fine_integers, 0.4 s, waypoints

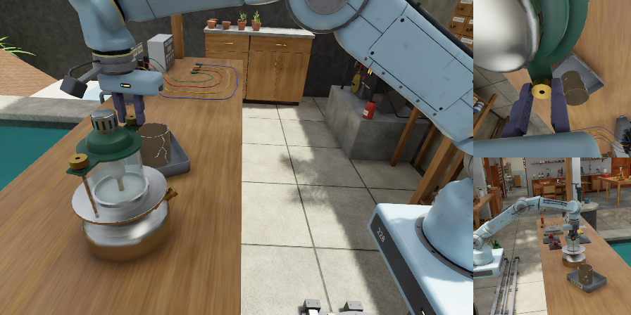R 718 -128 233, 0 0 -100, 99 -13 0, 25. Base. Camera 504 343 460, -1 -84 -55, -100 -2 5
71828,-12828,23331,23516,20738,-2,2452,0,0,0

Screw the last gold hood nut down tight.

71243,-13693,23326,30013,8828,62,1494,-1,-8,2
